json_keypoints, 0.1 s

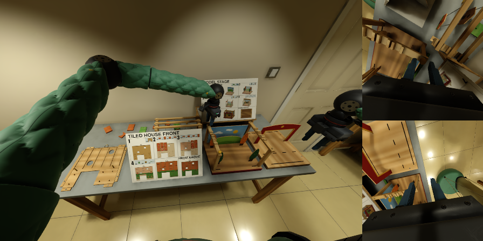R 435 -622 292, 0 0 -100, -100 0 0, 40. L 706 -248 211, 0 0 -100, 97 26 0, 31. Base. Camera 145 -16 722, 75 -7 -65, -9 -100 -1
{"right": {"points": [434.7, -622.0, 412.1, 465.0, -621.7, 292.1, 405.0, -621.8, 292.0]}, "left": {"points": [706.4, -247.3, 330.7, 730.6, -240.9, 210.7, 681.6, -254.2, 210.8]}, "base": [0.0, 0.0, 0.000]}

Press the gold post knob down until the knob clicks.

{"right": {"points": [434.7, -622.1, 412.2, 464.8, -621.7, 292.2, 404.8, -621.8, 292.1]}, "left": {"points": [705.5, -246.1, 340.2, 729.8, -239.8, 220.2, 680.8, -253.0, 220.3]}}
